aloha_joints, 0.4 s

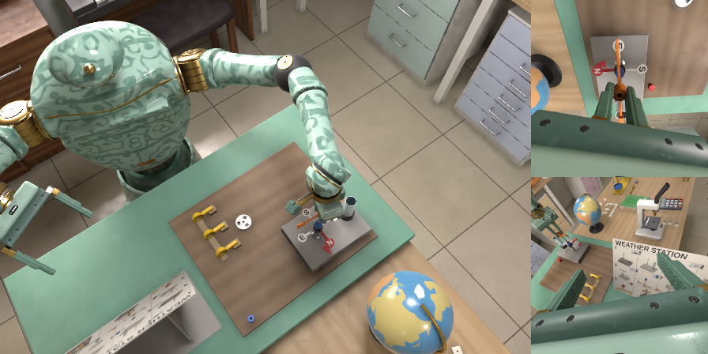R joints 118 38 -51 98 -120 100 -11, 567 -115 437, 57 58 -57, 71 -70 0, 110. L joints 140 44 -125 65 -102 113 -116, 608 404 210, 0 0 -100, -100 4 0, 18. Torso joints 195. Camera 952 169 1201, -44 13 -89, 35 94 -4
[2.441, 0.774, -2.183, 1.126, -1.774, 1.966, -2.028, 0.17, 2.066, 0.670, -0.882, 1.707, -2.097, 1.742, -0.200, 1.00, 0.195]

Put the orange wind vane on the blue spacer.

[2.406, 0.801, -2.168, 1.169, -1.776, 1.913, -1.979, 0.09, 2.066, 0.670, -0.882, 1.707, -2.096, 1.742, -0.200, 1.00, 0.195]
